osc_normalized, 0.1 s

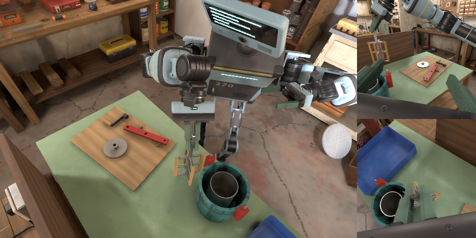R 695 -168 1227, 62 15 -77, 24 -97 0, 12. L 396 92 1192, 29 -95 -9, -93 -26 -27, 110. Base. Camera 1028 -171 1714, -65 -8 -75, -18 98 5

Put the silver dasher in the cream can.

[0.001, 0.142, 0.013, -0.007, -0.009, 0.056, 1.00, 0.000, 0.000, 0.000, 0.000, 0.000, 0.000, -1.00, 0.000, 0.000, 0.000]
